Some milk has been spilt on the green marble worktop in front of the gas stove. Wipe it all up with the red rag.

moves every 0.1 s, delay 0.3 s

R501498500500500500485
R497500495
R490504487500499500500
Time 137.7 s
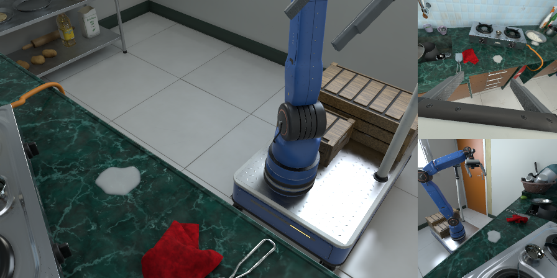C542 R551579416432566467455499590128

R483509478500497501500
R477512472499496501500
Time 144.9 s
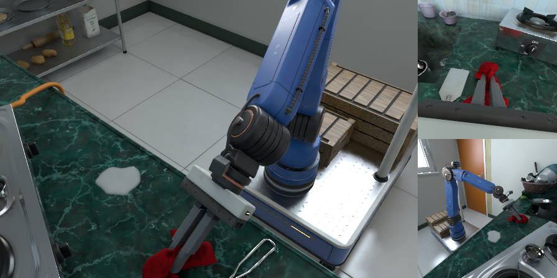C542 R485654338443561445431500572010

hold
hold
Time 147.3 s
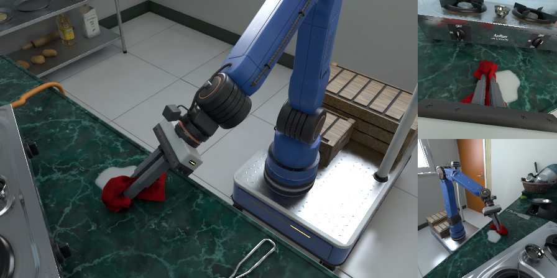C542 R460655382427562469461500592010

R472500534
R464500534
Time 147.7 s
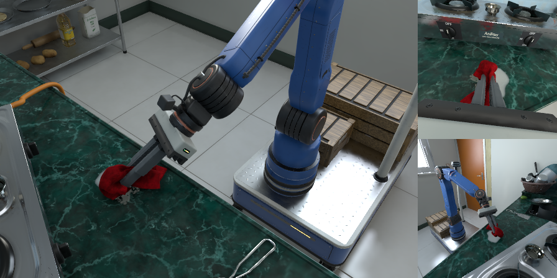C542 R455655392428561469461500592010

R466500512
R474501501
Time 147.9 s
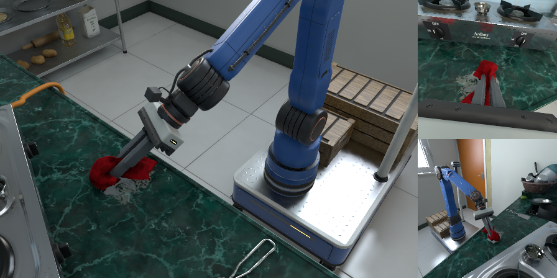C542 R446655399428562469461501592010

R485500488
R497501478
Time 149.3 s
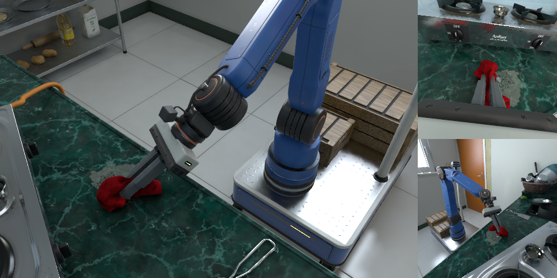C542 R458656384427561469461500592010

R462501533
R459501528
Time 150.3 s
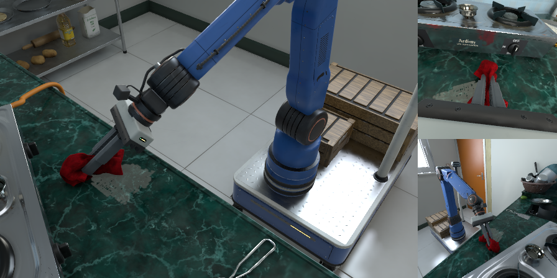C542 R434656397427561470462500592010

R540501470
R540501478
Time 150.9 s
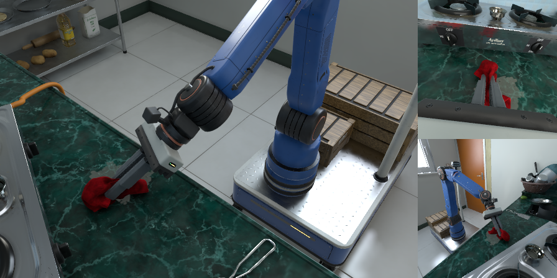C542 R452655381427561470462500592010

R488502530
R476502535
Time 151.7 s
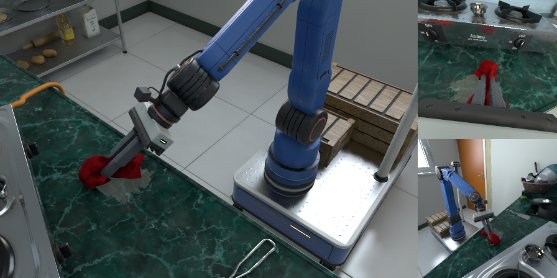C542 R440656399428562469461501592010

R493501482
R507501472
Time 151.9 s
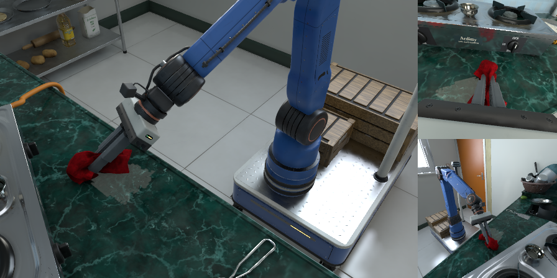C542 R434656401428562469461500592010

R520501466
R531501464
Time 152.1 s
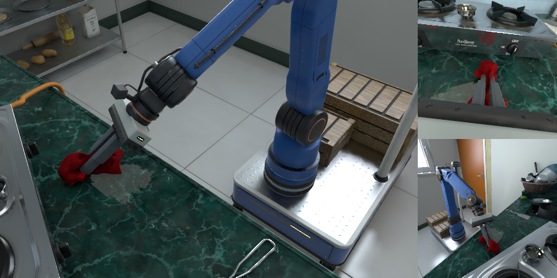C542 R432656398427562470461500592010

R537501466
R540501471
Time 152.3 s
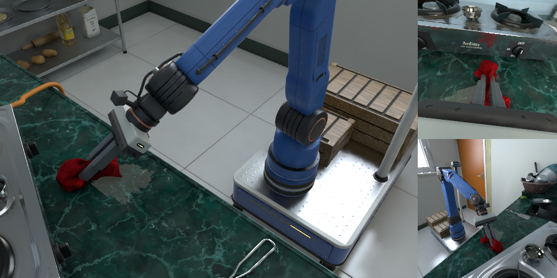C542 R435656392427561470462500592010

R538501481
R533501492
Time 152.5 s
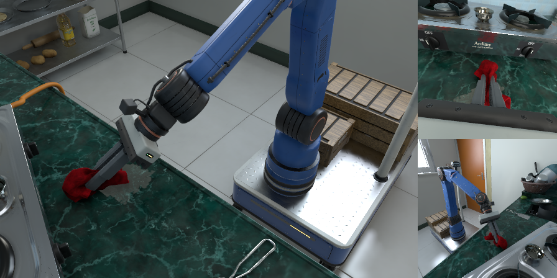C542 R442656385427561470462499592010

R528501494
R527501487
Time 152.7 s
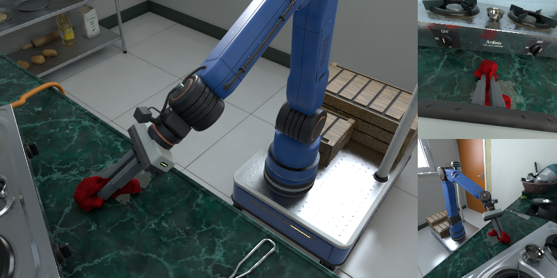C542 R449656380427561470462499592010

R527502481
R527502479
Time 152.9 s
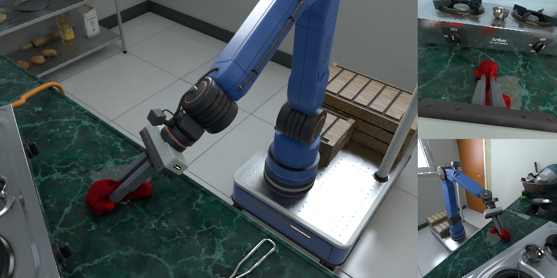C542 R453655380427561469461500592010

R520501484
R511501491
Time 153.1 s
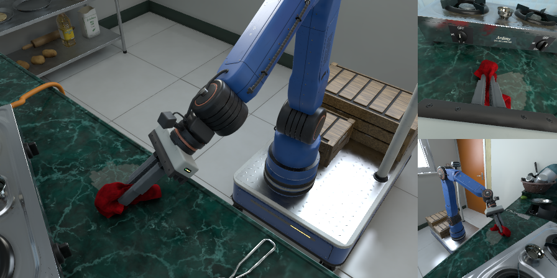C542 R459655377427561470461500592010

hold
hold
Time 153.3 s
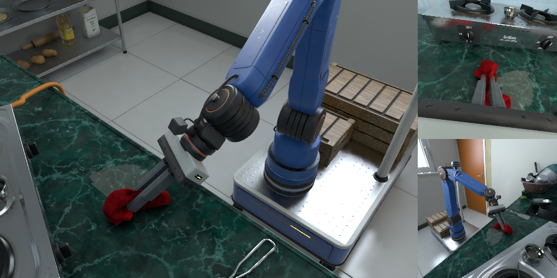C542 R464655372427561470462499592010

R501501500
R502494498500499500500
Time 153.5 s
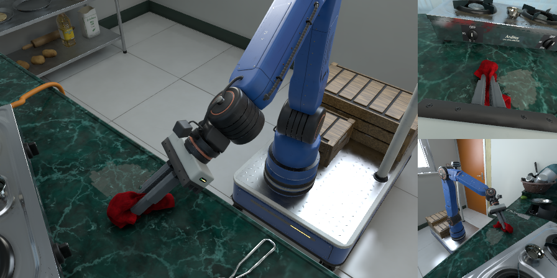C542 R465655372427561470461500592010

R504487495500497499500
R508478488500495499500
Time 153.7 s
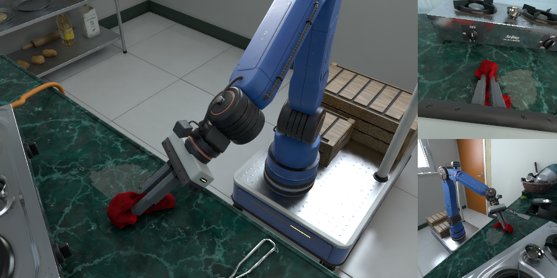C542 R465655372427561470461500592010

R511470482500493500500
R517470473500490501500
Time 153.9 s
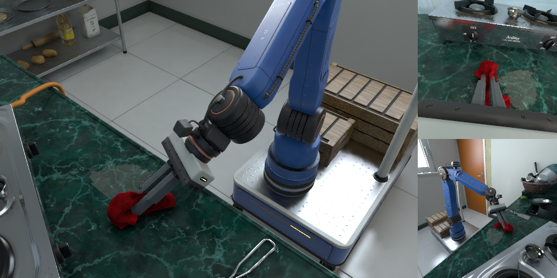C542 R465654371428561468459500591010

R524476463499488501500
R528488456499487500500
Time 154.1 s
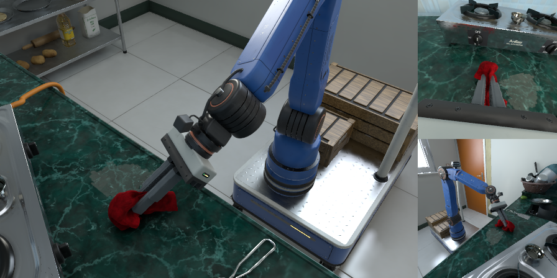C542 R467650368429562466456500590010

R528502455499487500500
R524514461499488501500
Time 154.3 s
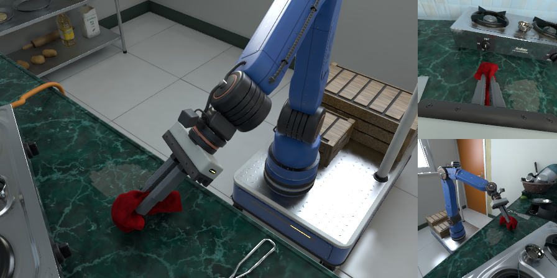C542 R472644360432561460448500586010

R519522472499489501500
R513522482499491500500
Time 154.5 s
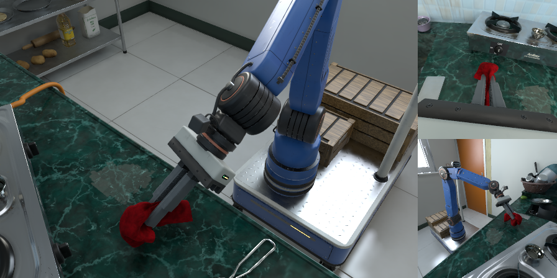C542 R477644350436561454442500581010

R507518490500493500500
R504511495500495500500
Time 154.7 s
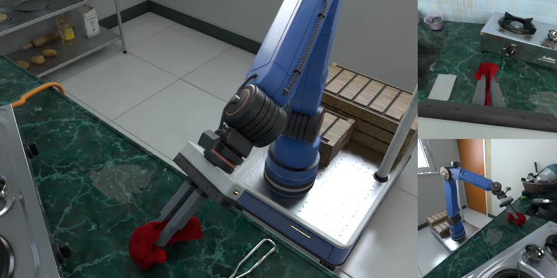C542 R481648344439561449436500577010

R503504499
hold
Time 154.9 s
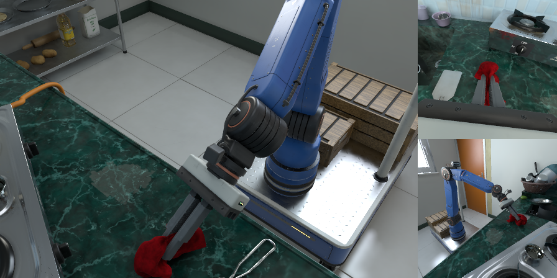C542 R482653341441561447433500574010

hold
hold
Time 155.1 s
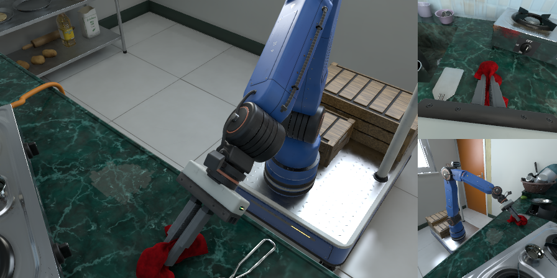C542 R483654341442560445431500573010

R501498500500499500540
R501498500500499500540
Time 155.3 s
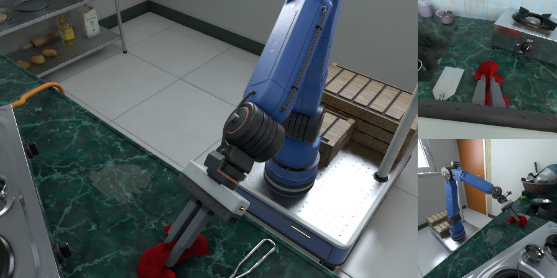C542 R483654341442560445431500573010

R501498500500499500540
R501498501500499500540
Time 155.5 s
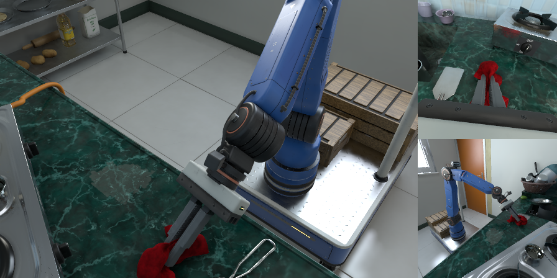C542 R483654341442560445431500573010

R501498501500500500540
R501498501500500500540
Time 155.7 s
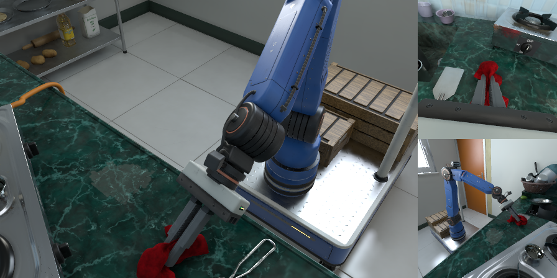C542 R483654341442560445431500573010

hold
hold
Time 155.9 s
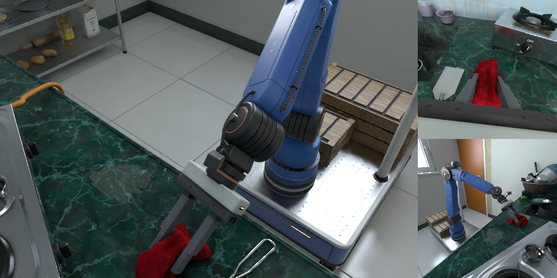C542 R483654341442560445431500572050

hold
hold
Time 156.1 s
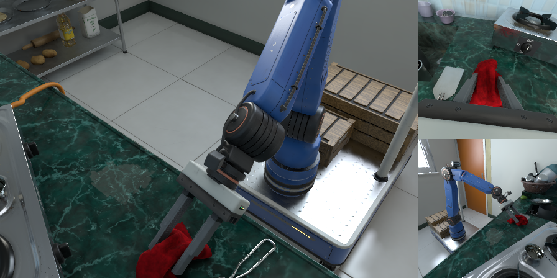C542 R483654341442561445431500572086

R504494503
R509485508
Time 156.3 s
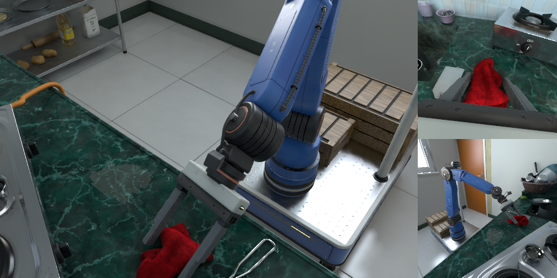C542 R483654341442561445431500572089

R514475514
R518468518
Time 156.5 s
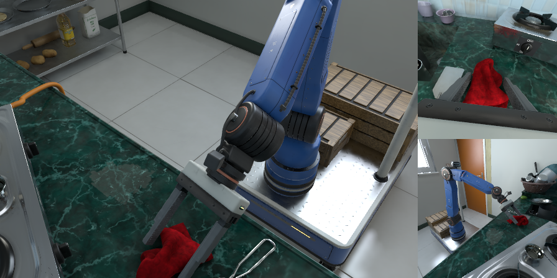C542 R483654341442561445431500572089

R522462521
R524457523
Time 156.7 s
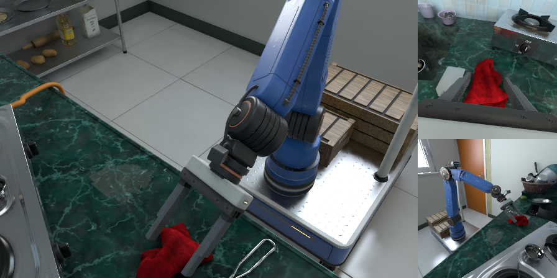C542 R485651343442560445431500572089

R524456523
R522458521
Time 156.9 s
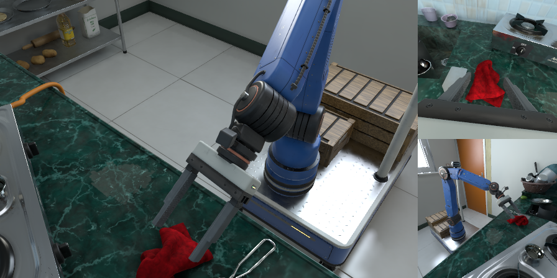C542 R490642348442560445431500572089

R518463518
R515469515
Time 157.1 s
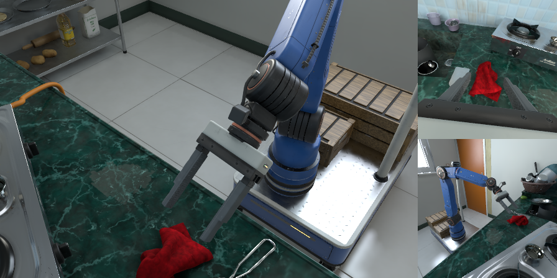C542 R494636352442560445431500572089

R511479510
R506489505
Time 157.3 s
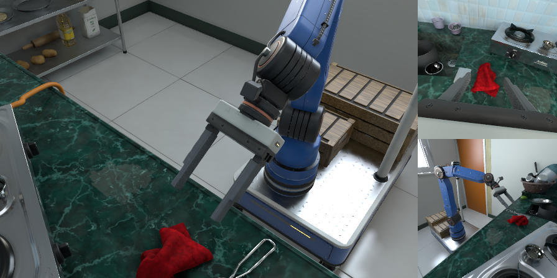C542 R498628356442560445431500572089

hold
hold
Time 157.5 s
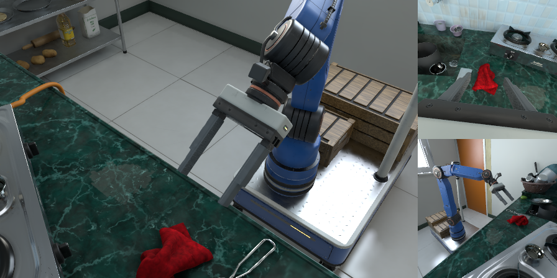C542 R501621359443560445431500572089

hold
hold
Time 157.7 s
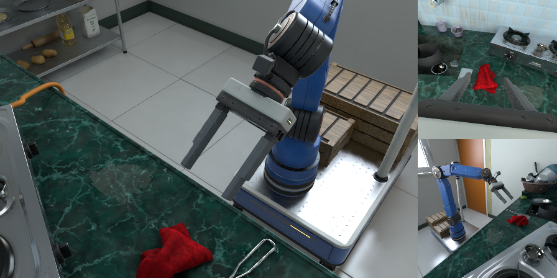C542 R502621359443561445431500572089

hold
hold
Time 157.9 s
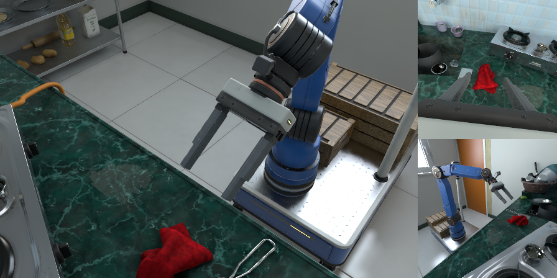C542 R501621359443561445431500572089

hold
hold
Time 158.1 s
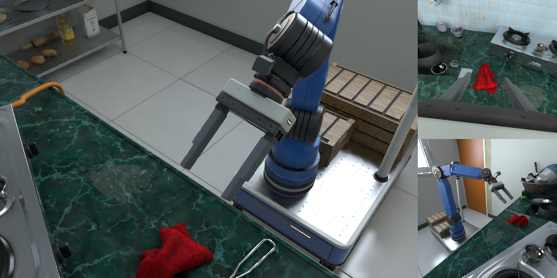C542 R501621359443561445431500572089

hold
hold
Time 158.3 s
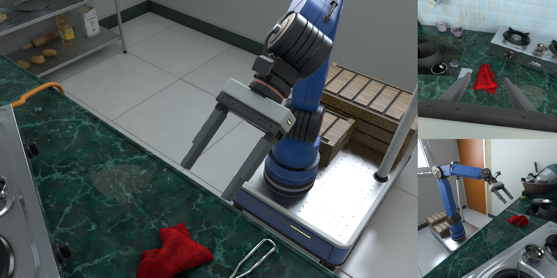C542 R501621359443561445431500572089

hold
hold
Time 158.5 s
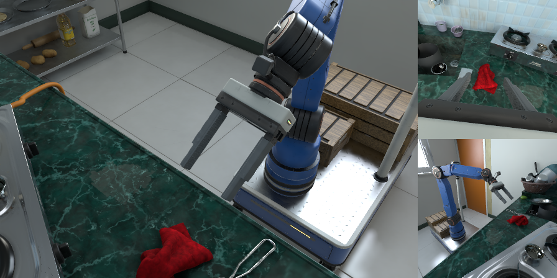C542 R501621359443561445431500572089

hold
hold
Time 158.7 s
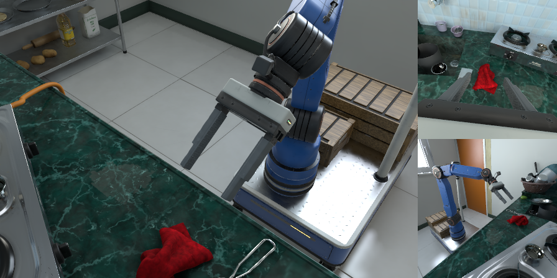C542 R501621359443561445431500572089

hold
hold
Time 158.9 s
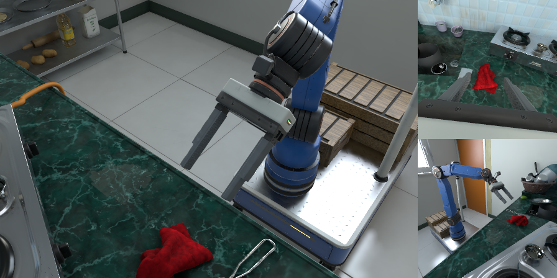C542 R501621359443561445431500572089

hold
hold
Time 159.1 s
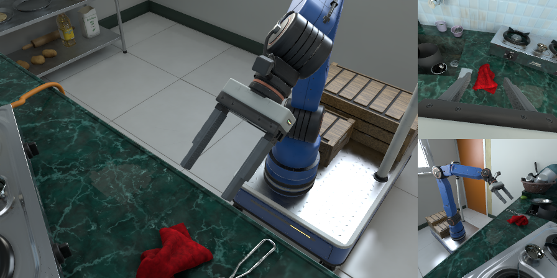C542 R501621359443561445431500572089

done
